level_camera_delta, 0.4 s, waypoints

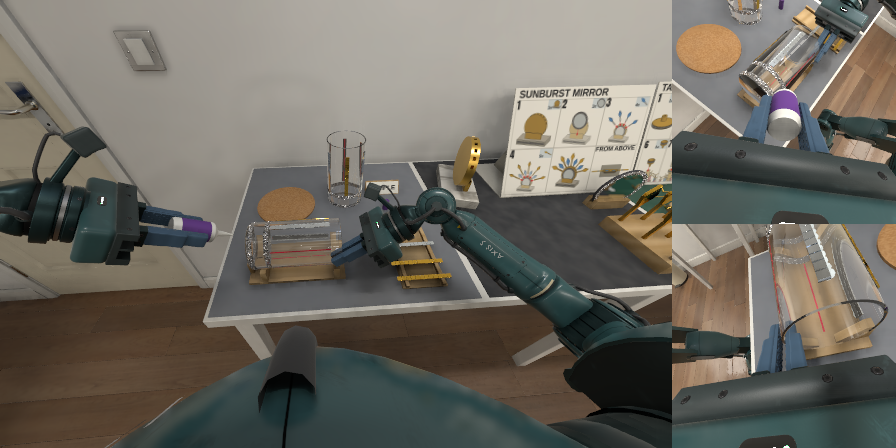R 5 392 294, -81 57 -12, -7 10 99, 6. L -214 262 246, 64 65 41, 53 0 -85, 31. Base. Head -8 45. Camera 464, 0 71 71, 100 0 0

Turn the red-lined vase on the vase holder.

R500493502483501498499 L500500500500500500495 B500500500 E500500
